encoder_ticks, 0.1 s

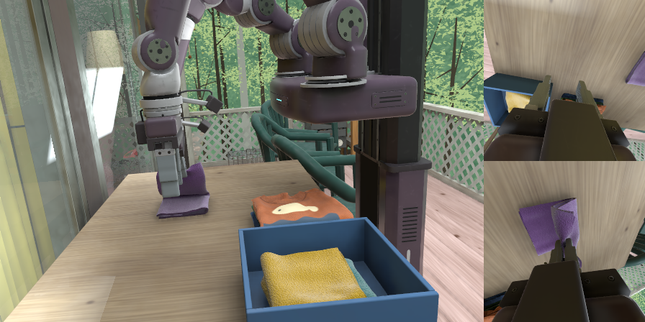R joints -33 57 6 93 -21 39 51, 409 -23 103, -7 -31 -95, 1 -95 31, 8. L joints 20 23 33 102 1 23 -21, 389 309 175, 0 -1 -100, 0 -100 1, 52. Torso joints 800. Base. Camera 300 941 373, -6 -96 -26, -99 8 -8
1673,2702,2118,3103,1809,2490,2628,8,2278,2304,2418,3204,2055,2315,1812,52,800,0,0,2048

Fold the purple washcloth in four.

1648,2730,2117,3072,1786,2508,2670,4,2278,2304,2418,3204,2056,2315,1811,52,800,0,0,2048
